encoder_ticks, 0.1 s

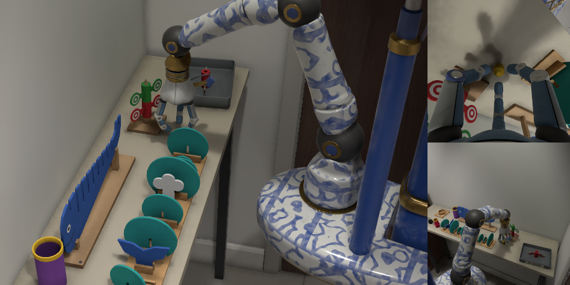R joints 5 19 9 106 -4 56 -104, 487 17 40, 0 0 -100, -33 94 0, 35, tips 0 -26 146, 22 12 147, -22 13 146. Torso joints 467. Base. Camera -233 1362 1135, 33 -73 -60, -90 -44 3
2103,2260,2148,3254,2007,2685,865,35,0,-26,146,22,12,147,-22,13,146,467,0,0,2048

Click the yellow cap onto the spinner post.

2102,2273,2147,3269,2003,2655,868,36,0,-25,146,23,12,147,-23,13,146,467,0,0,2048
